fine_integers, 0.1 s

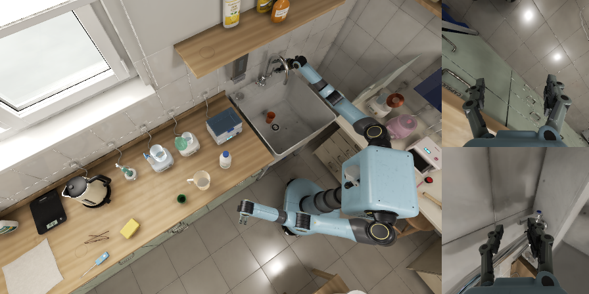R 583 -793 463, 59 -39 -71, -58 41 -71, 48. L 611 241 341, -5 0 -100, 0 100 0, 104. Camera 721 399 1747, 8 -36 -93, -98 -21 0
58316,-79309,46276,-12089,23071,-9463,4825,61076,24134,34100,-32,-30885,-19,10400

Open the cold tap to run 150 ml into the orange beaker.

58653,-79998,44171,-12075,23071,-9462,4825,61085,24124,34083,-32,-30882,-21,10400
